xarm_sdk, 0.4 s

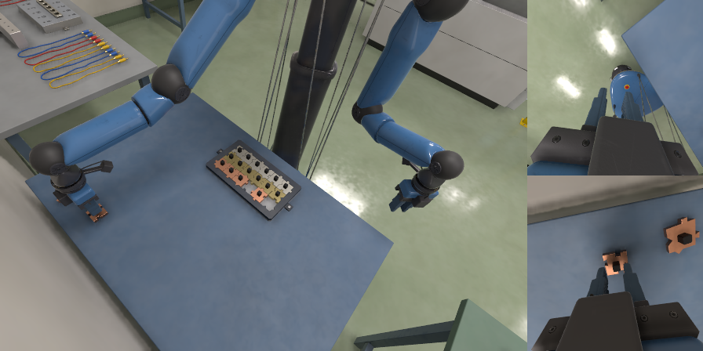R 558 -543 51, 0 0 -100, -49 -87 0, 28. L 327 364 88, 0 0 -100, 24 -97 0, 28. Base. Camera 834 -70 791, -58 -2 -81, -20 97 12
right.set_servo_cartesian([558.1, -542.6, 51.5, 180.0, -0.1, -29.0])
right.set_gripper_position(250)
left.set_servo_cartesian([327.3, 363.9, 88.1, -179.9, 0.0, 13.8])
left.set_gripper_position(249)
base.move(0.0, 0.0, 0.0)

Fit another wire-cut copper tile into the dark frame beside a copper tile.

right.set_servo_cartesian([557.4, -543.9, 33.5, 180.0, 0.3, -29.0])
right.set_gripper_position(205)
left.set_servo_cartesian([327.4, 363.9, 88.1, -179.9, 0.0, 13.8])
